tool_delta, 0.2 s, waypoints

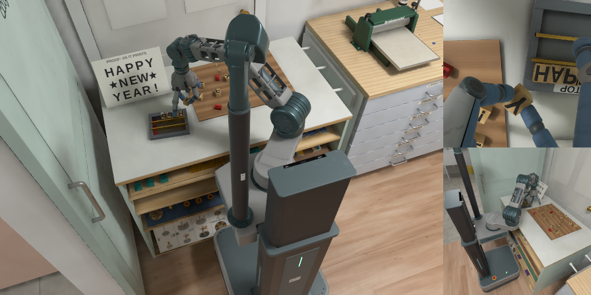R -202 1125 1163, 0 100 0, -87 0 49, 18, tips 0 -18 156, 97 0 156, 0 19 157, -99 0 155. Base. Camera 1206, -4 78 62, 100 5 0

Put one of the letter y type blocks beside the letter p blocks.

R586576506499499443485t500512493i500500500m500481489r500500500 B500500501
